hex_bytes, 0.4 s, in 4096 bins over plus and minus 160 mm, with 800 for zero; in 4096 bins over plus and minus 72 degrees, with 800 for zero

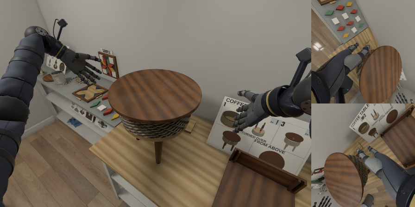R 205 274 364, -72 31 62, 57 77 27, 49, tips 68 87 87, 34 146 94, 6 157 98, -23 146 96, -49 124 82. L -246 271 592, 92 33 -21, 13 -77 -63, 49, tips 69 -87 86, 34 -145 94, 6 -157 97, -23 -148 94, -49 -123 82. Base. Head 11 38. Camera 1540, 0 61 79, 100 0 0

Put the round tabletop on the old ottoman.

done
